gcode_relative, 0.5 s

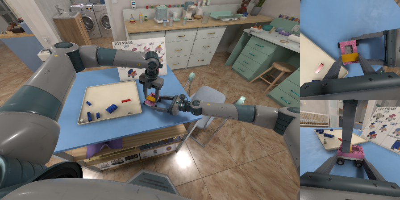R 594 67 821, 25 91 -34, 96 -27 0, 95. L 583 101 869, 0 0 -100, -26 -96 0, 63. Base. Head 12 49. Camera 132 16 1379, 64 13 -75, 20 -98 0

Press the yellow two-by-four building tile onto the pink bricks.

T1 G91 G1 X0.0 Y0.0 Z0.0 A0.0 B0.0 C0.0 S85.0
T2 G91 G1 X-0.7 Y-0.4 Z-10.1 A0.0 B0.0 C0.0 S53.0
